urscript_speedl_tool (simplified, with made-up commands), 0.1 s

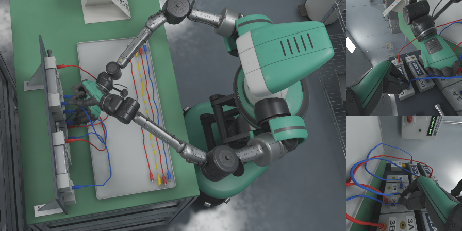R -151 1485 539, -79 49 -36, 19 -37 -91, 0, tips 18 40 125, 17 56 127, 7 45 63, -10 42 56, -22 42 51. L -150 1329 551, -84 52 -16, 19 0 -98, 0, tips 11 -41 125, 17 -49 125, 7 -44 67, -10 -42 60, -22 -41 54. Base. Camera 1592, 12 93 36, 99 -13 0

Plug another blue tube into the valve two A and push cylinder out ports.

right: speedl(in_tool([0.002, -0.004, 0.002, 0.00, 0.00, 0.00]), a=5)
right: rq_move(255)
right: set_thumb([0.000, 0.000, 0.000])
right: set_index([0.000, 0.000, 0.000])
right: set_middle([0.000, 0.000, 0.000])
right: set_ring([0.000, 0.000, 0.000])
right: set_little([0.000, 0.000, 0.000])
left: speedl(in_tool([0.000, 0.000, 0.000, 0.00, 0.00, 0.00]), a=5)
left: rq_move(254)
left: set_thumb([0.000, 0.000, 0.000])
left: set_index([0.000, 0.000, 0.000])
left: set_middle([0.000, 0.000, 0.000])
left: set_ring([0.000, 0.000, 0.000])
left: set_little([0.000, 0.000, 0.000])
set_base([0.000, 0.000, 0.00])
